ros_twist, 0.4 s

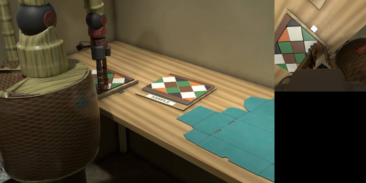R 304 143 58, 0 1 -100, -55 -83 -1, 24. Base. Camera -281 -1201 709, 44 79 -43, 86 -51 -5

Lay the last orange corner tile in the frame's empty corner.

twist: {linear: {x: 0.000, y: -0.004, z: -0.001}, angular: {x: 0.00, y: 0.00, z: 0.00}}
gripper: {position: 0.015}
cmd_vel: {linear: {x: 0.000, y: 0.000}, angular: {z: 0.000}}
